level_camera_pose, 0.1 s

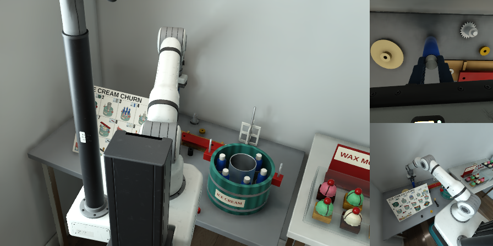R 4 974 1522, 0 100 0, 95 0 -31, 21. Base. Camera 1852, 4 59 80, 100 -6 0
R501743630500600500595500469021 B500500500

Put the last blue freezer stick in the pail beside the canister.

R501742630500600500595500469016
